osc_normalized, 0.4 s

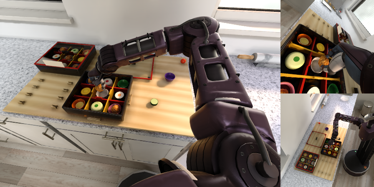R 529 -81 1001, 0 -1 -100, 88 48 0, 15, tips 13 20 104, 13 58 105, 6 38 54, -8 36 48, -18 35 44. Base. Camera 115 -42 1420, 53 -32 -79, -52 -85 0

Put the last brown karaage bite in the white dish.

[-0.004, -0.001, -0.180, 0.000, 0.000, 0.000, 0.99, 0.000, 0.000, 0.000, 0.000, 0.000, 0.000, 0.000, 0.000, 0.000, 0.000, 0.000, 0.000, 0.000, 0.000, 0.000, 0.000, 0.000, 0.000]
